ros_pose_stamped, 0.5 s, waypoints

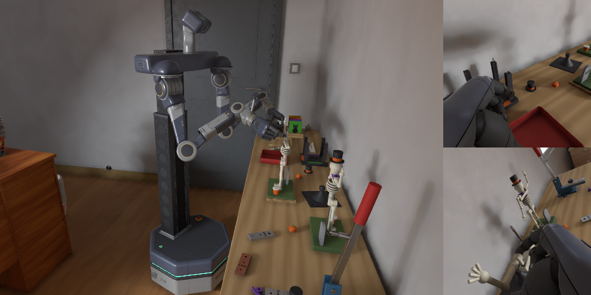R 578 -32 253, 80 47 -37, 51 -86 1, 40, tips 15 8 124, 15 81 125, 6 45 63, -10 43 56, -22 42 51. L 398 290 155, 18 -58 -80, -98 -9 -16, 72, tips 15 12 123, 15 -105 124, 6 -44 74, -10 -40 66, -22 -39 59. Base. Camera 1063 -1212 648, -53 77 -35, 82 57 1
right_pose: {position: {x: 0.5778, y: -0.0317, z: 0.2531}, orientation: {x: -0.798, y: -0.221, z: -0.542, w: 0.144}}
right_gripper: {position: 0.0396}
right_thumb: {thumb_x: 0.0146, thumb_y: 0.0083, thumb_z: 0.1242}
right_index: {index_x: 0.0151, index_y: 0.0812, index_z: 0.1253}
right_middle: {middle_x: 0.0063, middle_y: 0.0447, middle_z: 0.0629}
right_ring: {ring_x: -0.0101, ring_y: 0.0434, ring_z: 0.0556}
right_little: {little_x: -0.0219, little_y: 0.0416, little_z: 0.0509}
left_pose: {position: {x: 0.3977, y: 0.2904, z: 0.1548}, orientation: {x: 0.682, y: -0.659, z: 0.281, w: 0.150}}
left_gripper: {position: 0.0717}
left_thumb: {thumb_x: 0.0155, thumb_y: 0.0122, thumb_z: 0.1230}
left_index: {index_x: 0.0154, index_y: -0.1053, index_z: 0.1239}
left_middle: {middle_x: 0.0062, middle_y: -0.0437, middle_z: 0.0740}
left_ring: {ring_x: -0.0096, ring_y: -0.0403, ring_z: 0.0656}
left_little: {little_x: -0.0215, little_y: -0.0393, little_z: 0.0594}
base: {forward: 0.0000, left: 0.0000, turn_left: 0.000}

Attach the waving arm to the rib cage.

right_pose: {position: {x: 0.5778, y: -0.0317, z: 0.2471}, orientation: {x: -0.798, y: -0.222, z: -0.542, w: 0.144}}
right_gripper: {position: 0.0243}
right_thumb: {thumb_x: 0.0150, thumb_y: 0.0190, thumb_z: 0.1243}
right_index: {index_x: 0.0156, index_y: 0.0716, index_z: 0.1252}
right_middle: {middle_x: 0.0063, middle_y: 0.0448, middle_z: 0.0628}
right_ring: {ring_x: -0.0103, ring_y: 0.0437, ring_z: 0.0554}
right_little: {little_x: -0.0211, little_y: 0.0407, little_z: 0.0516}
left_pose: {position: {x: 0.3979, y: 0.2906, z: 0.1546}, orientation: {x: 0.682, y: -0.659, z: 0.281, w: 0.150}}
left_gripper: {position: 0.0710}
left_thumb: {thumb_x: 0.0154, thumb_y: 0.0123, thumb_z: 0.1233}
left_index: {index_x: 0.0155, index_y: -0.1046, index_z: 0.1241}
left_middle: {middle_x: 0.0062, middle_y: -0.0438, middle_z: 0.0735}
left_ring: {ring_x: -0.0101, ring_y: -0.0399, ring_z: 0.0655}
left_little: {little_x: -0.0216, little_y: -0.0393, little_z: 0.0588}
